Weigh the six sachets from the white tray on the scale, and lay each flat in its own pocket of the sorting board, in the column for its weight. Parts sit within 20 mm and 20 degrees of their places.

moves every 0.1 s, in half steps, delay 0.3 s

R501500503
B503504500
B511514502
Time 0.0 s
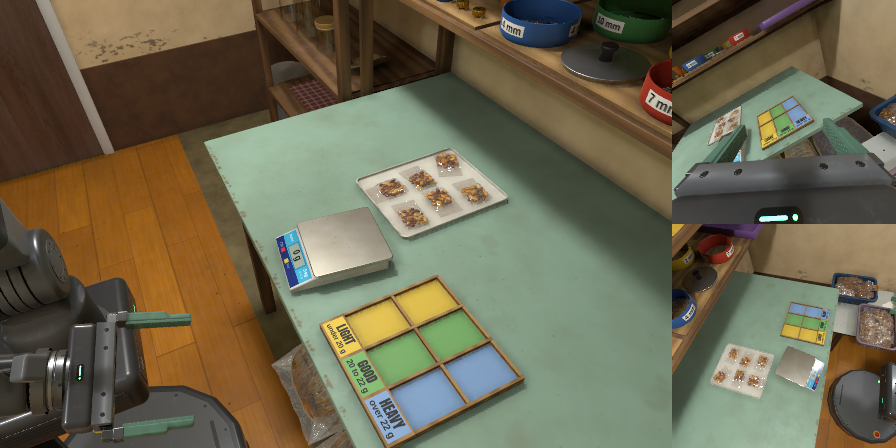C543 R449630331592530525515533407110e377530360

B521526503
B528535504
B531539504
B530538504
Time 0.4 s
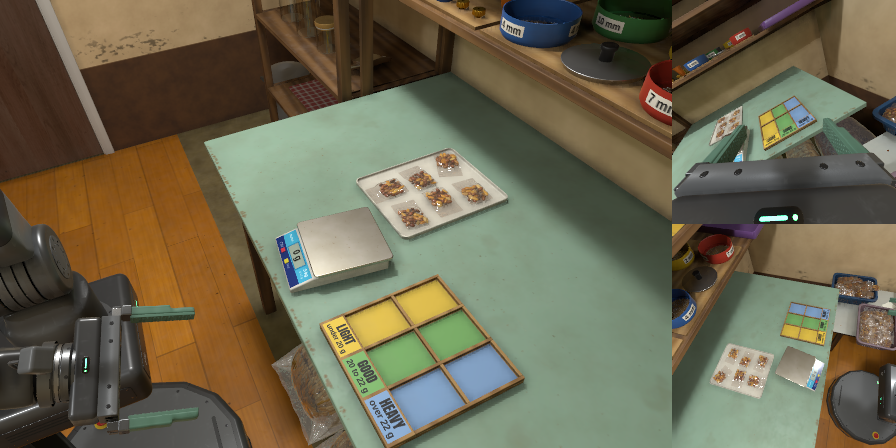C543 R450630335592530526515533407110e378530363

R499500497 B525532503
B517522503
B507509501
hold
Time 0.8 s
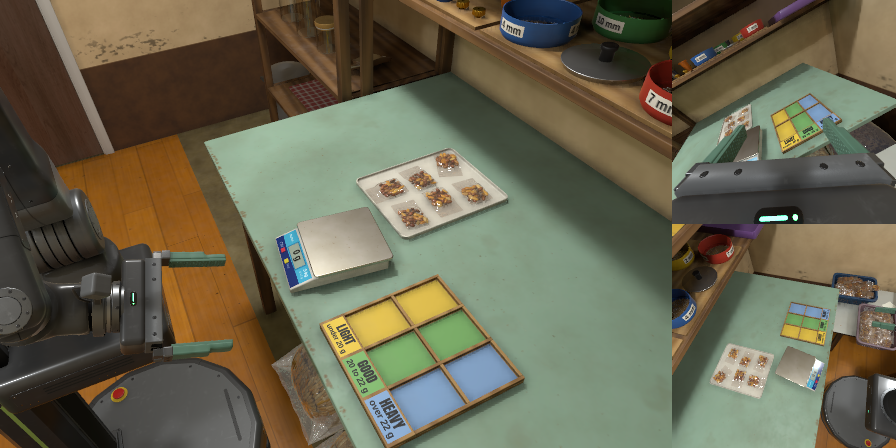C543 R457630358592530527516533407110e384530383

B500500500
B502502501
B503503501
B503504500
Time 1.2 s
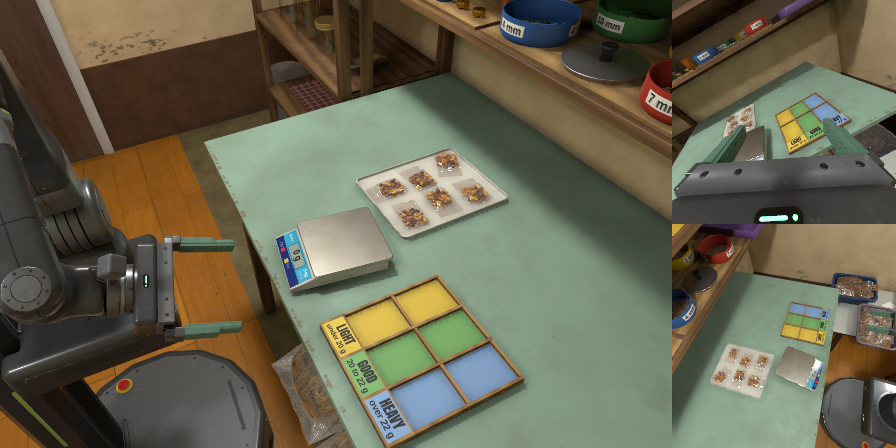C543 R458630362592530527516533407110e386530390

B503504500
B504505500
B504506501
B505506501
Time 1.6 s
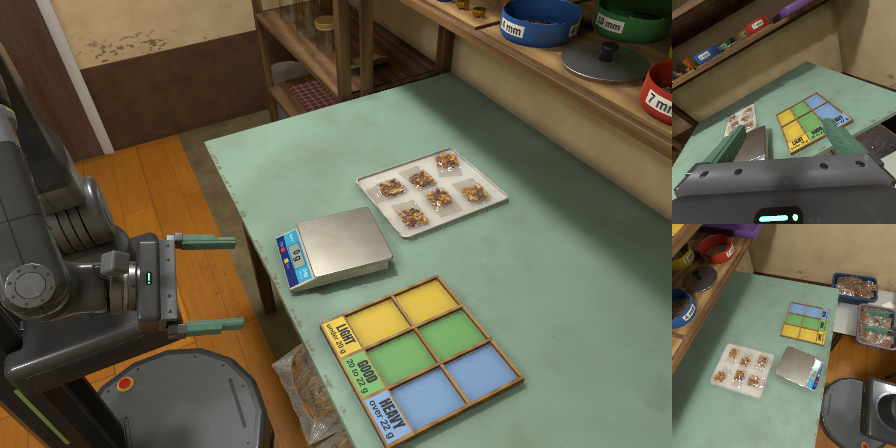C543 R458630364591530527516533407110e386530392

B505506501
B506507501
B506508501
B506508500
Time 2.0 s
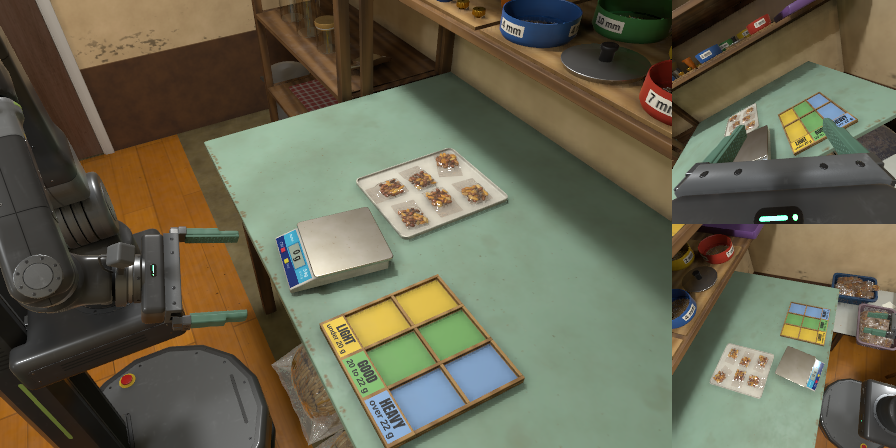C543 R459630368591530527517533407110e387530395

B506508501
B507508501
B507508501
B506508501
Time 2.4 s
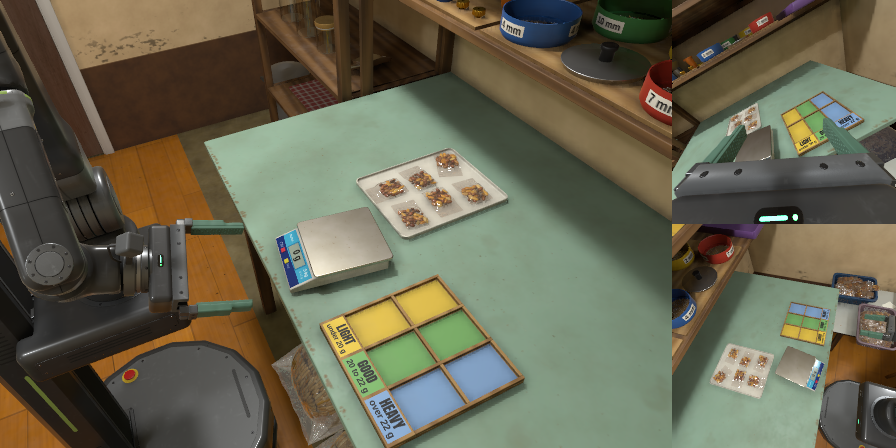C543 R460630372591530527517533407110e388530399

B506508501
B506508501
B506508501
B506507501
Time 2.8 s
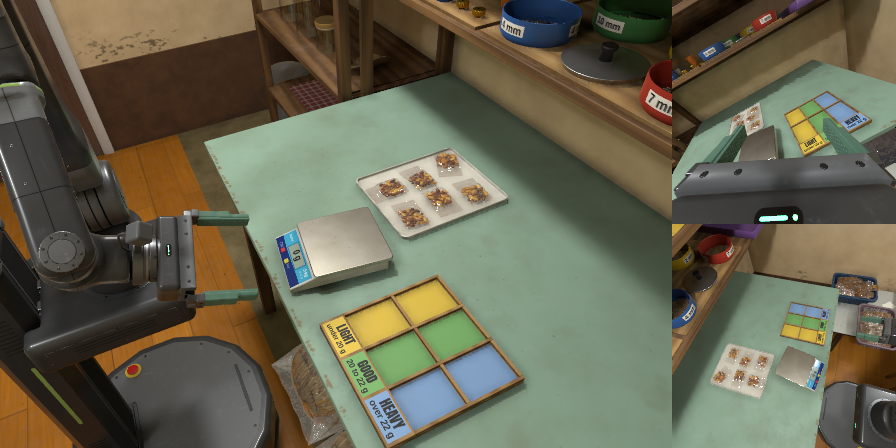C543 R462630377591530528517533407110e389530403

B506507500
B506507500
B505506501
B504505501
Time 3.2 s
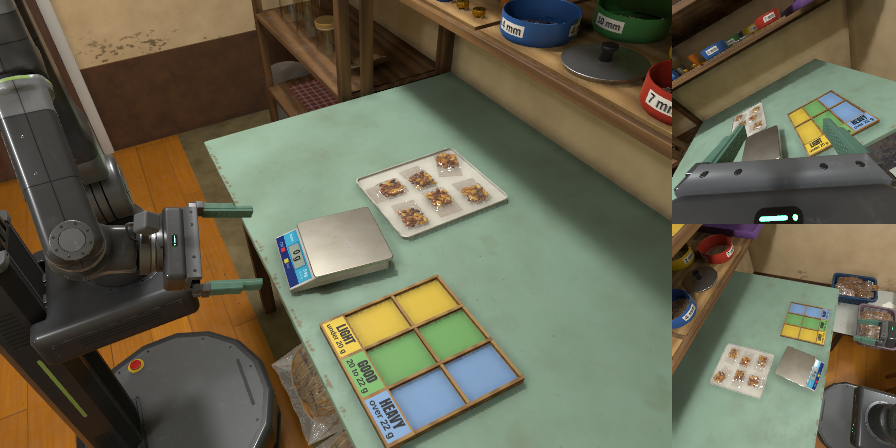C543 R463630381591530528517533407110e390530408

B503505500
B503504500
B503503501
B503503501
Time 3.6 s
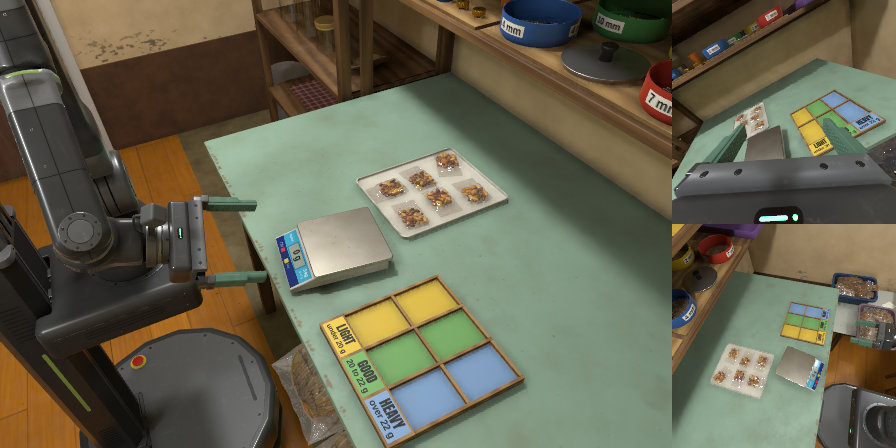C543 R464630385591530528518533407110e391530411

hold
B501501500
hold
hold
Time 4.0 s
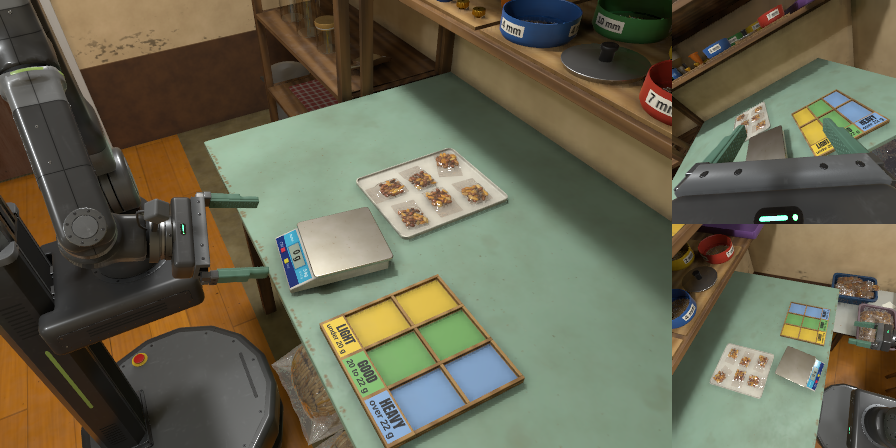C543 R464630387591530528518533407110e392530413

B501501500
B501502500
B502503500
B502503500
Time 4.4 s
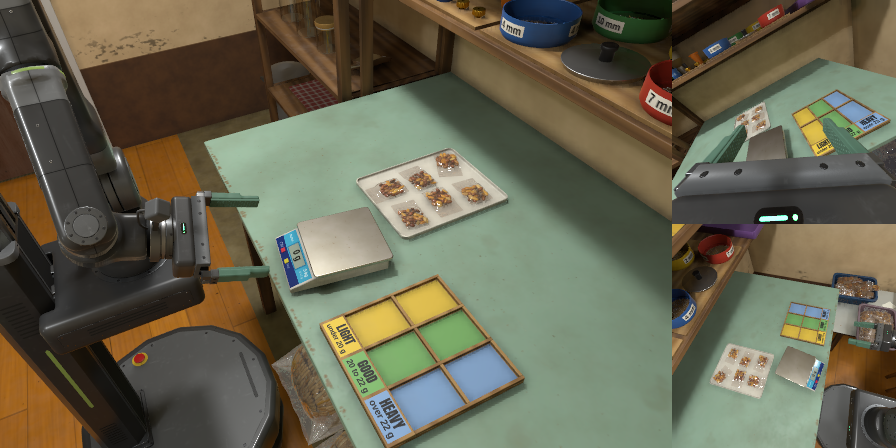C543 R464630387591530528518533407110e392530413

B503503500
B503504501
B503504501
B503504500
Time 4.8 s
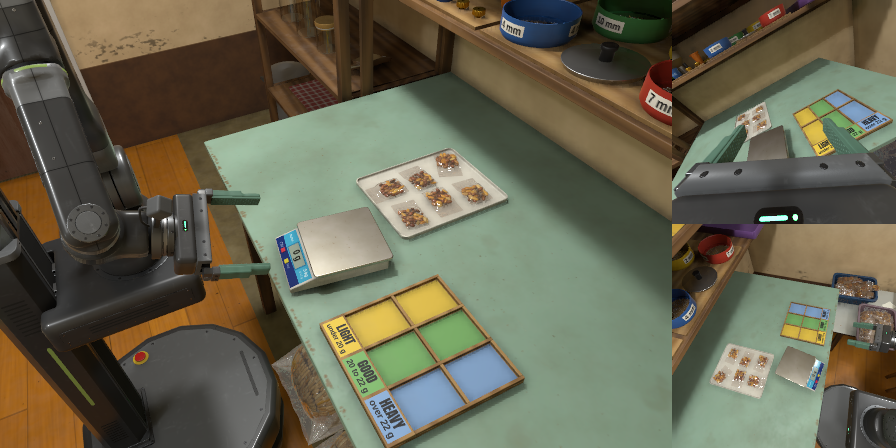C543 R465630389591530528518533407110e392530415

B503504500
B503504501
B502503501
B502502500
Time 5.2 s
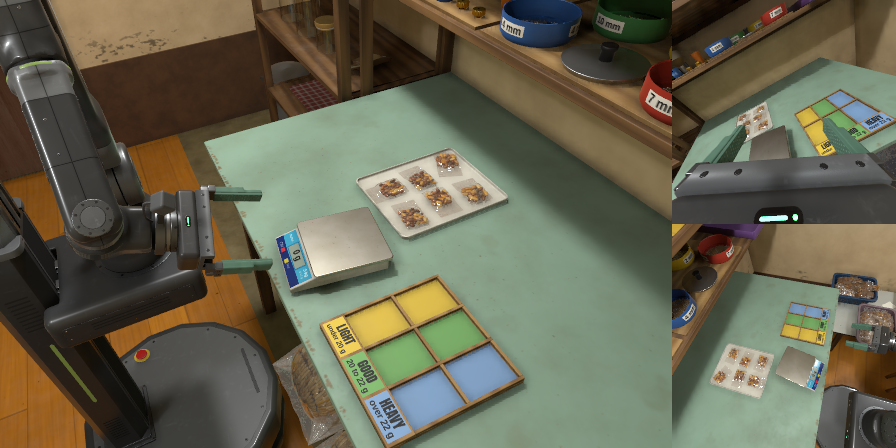C543 R465630391591530528518533407110e393530417

B502502500
hold
B501501500
hold
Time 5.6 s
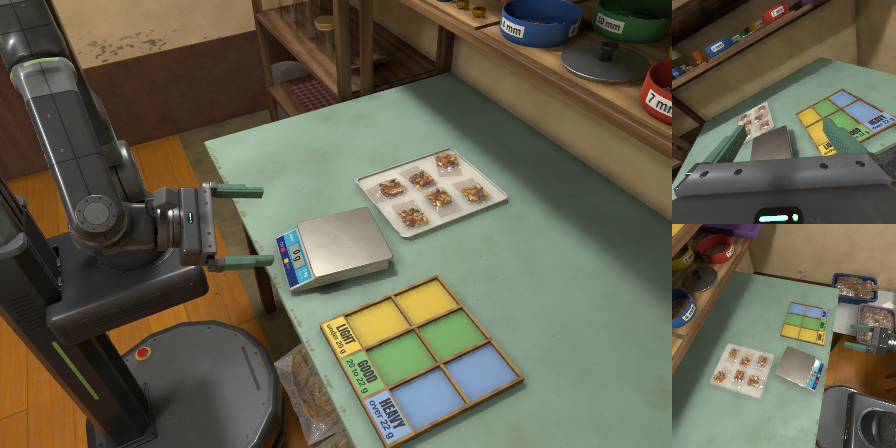C543 R466630392591530529518533407110e393530419

hold
hold
R510500514498492506462
R521502527495486511500
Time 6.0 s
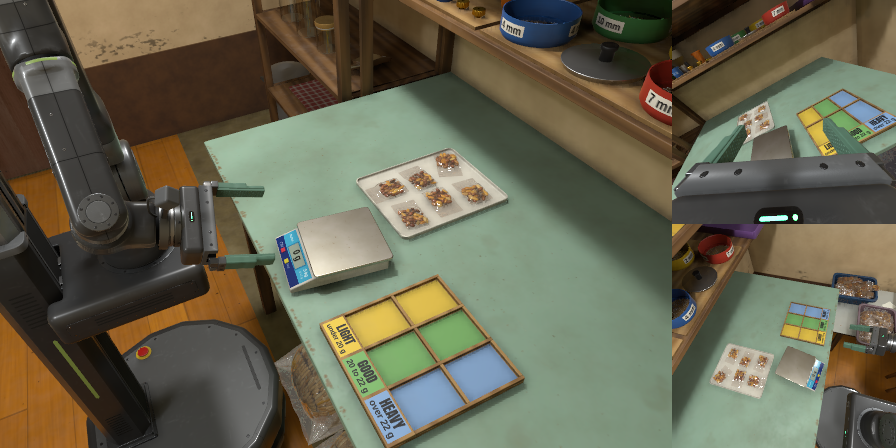C543 R466630393591530529518533407110e393530419

R527504536492480516500
R529504540492474521500
R532502539491472522500
R531502536489472521500
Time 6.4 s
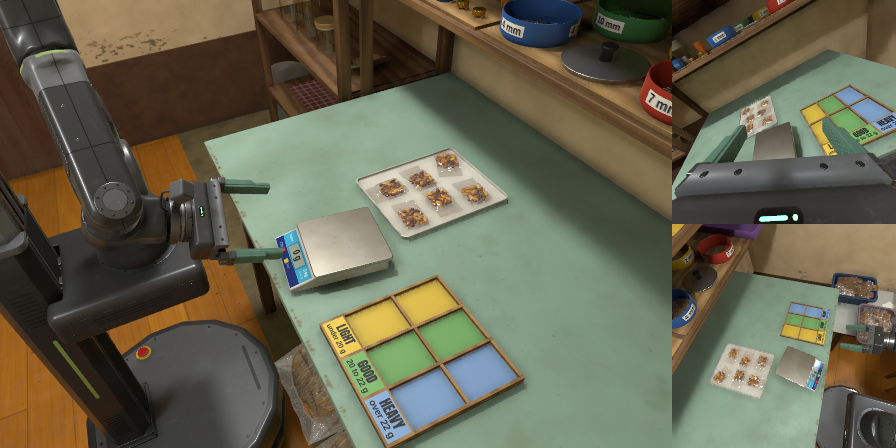C543 R469631397587536534523532408097e394530421

R528502534489472521500
R526502533487472520500
R525502532486472519500
R525502532486472519500
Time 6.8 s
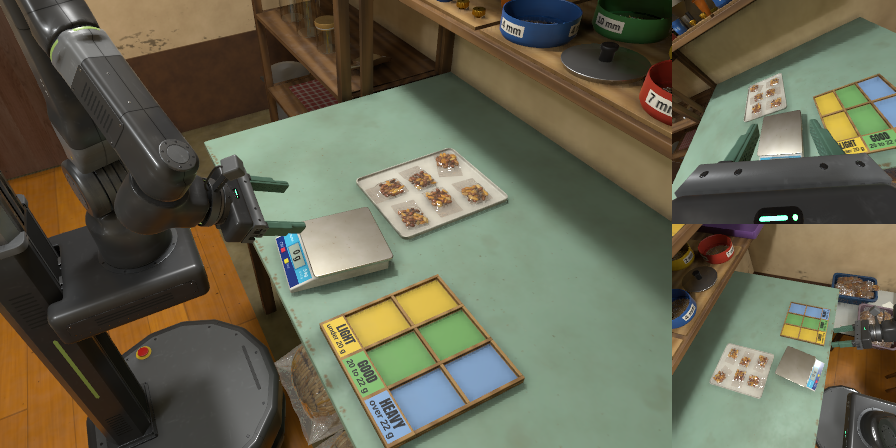C543 R476631405570552548537530412072e395530425

R526502530486474519500
R524502529484474518500
R522502528483472515500
R522502528483472515500
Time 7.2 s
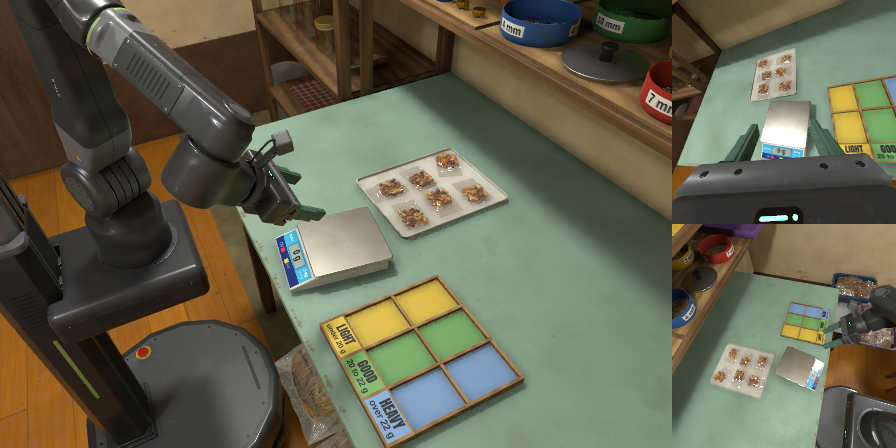C543 R482632412550567555551528419072e399530427

R524500529482472514500
R525500528480472513500
R523502527480472513500
R523502527480472513500
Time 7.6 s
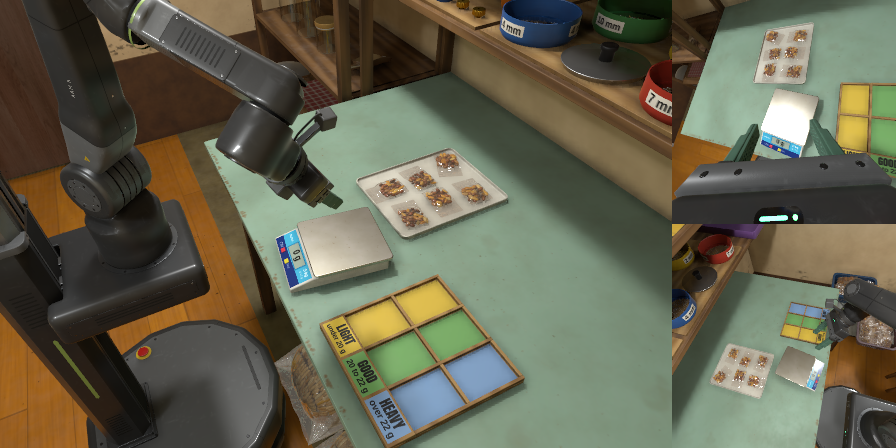C543 R487632418529580553564526427072e405531427

R522500528479472511500
R522500528477474509500
R522500528477474509500
R523500527479472508500
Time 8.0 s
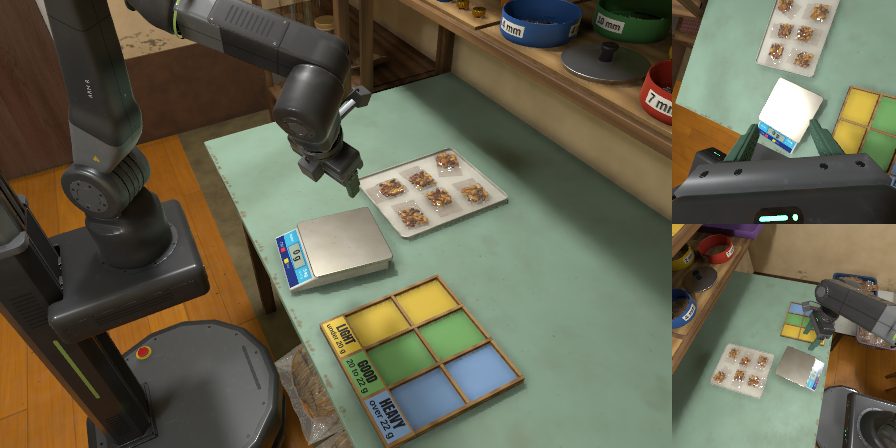C543 R493633423509589544576522439072e413532430

R523502527477472507500
R522502528475472506500
R524500529476472504500
R525500528476474504500
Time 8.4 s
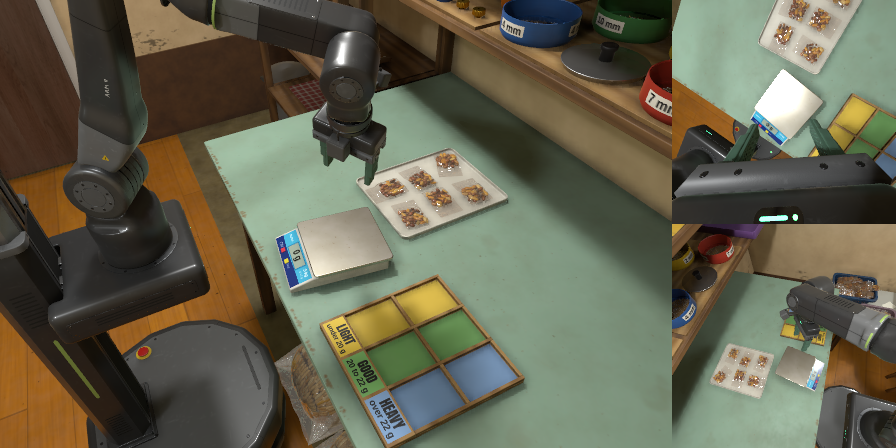C543 R498633429495596528586518453072e420534434

R525500528476474501500
R524500529476472501500
R523500531477472500500
R526502530475472498500
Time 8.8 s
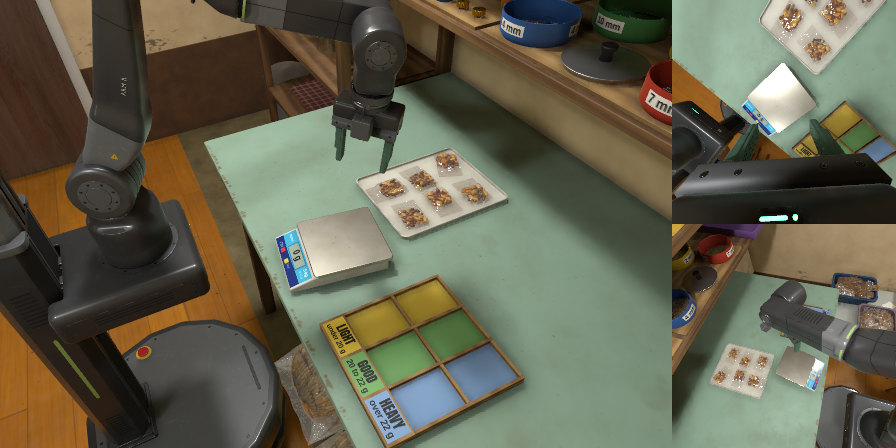C543 R504633435488599508594514469072e427537440

R526502530475474498500
R526502533476474497500
R526502533475472494500
R526502533476472492500
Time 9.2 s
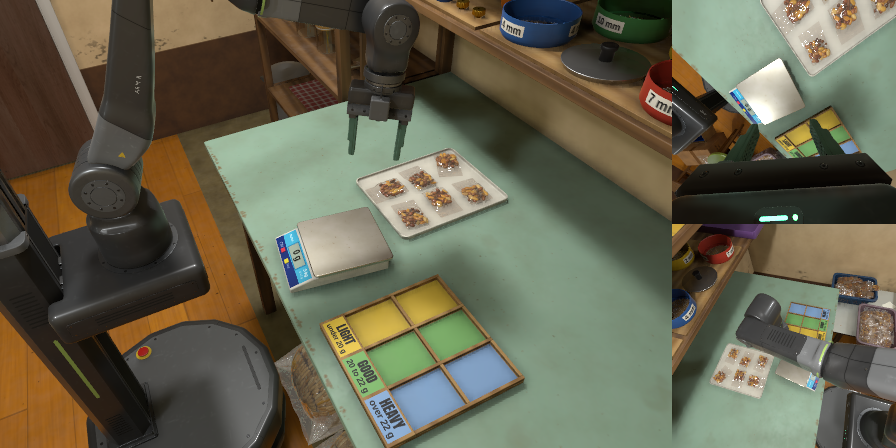C543 R510634442488598486599510488072e432540447

R528504534476472492500
R530504538476474492500
R532506539478474491500
R534506540479474489500
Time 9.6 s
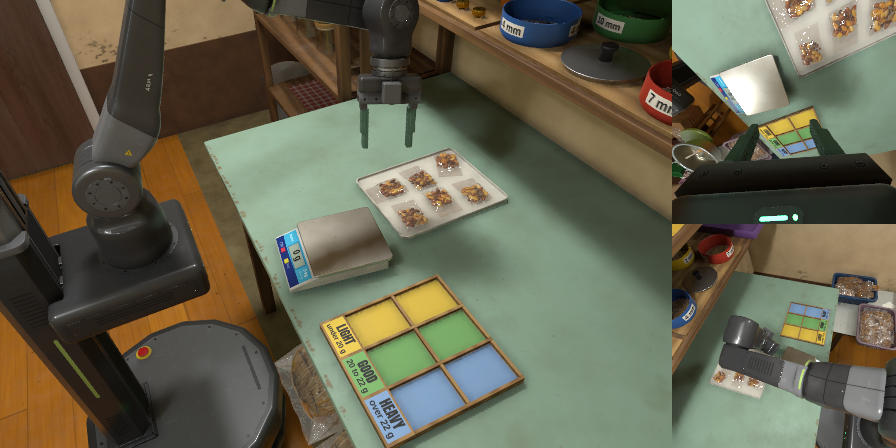C543 R517635450497594467600505507072e435543455

R531506541480476490500
R529506540483480489500
R530508535490488494500
R527506531
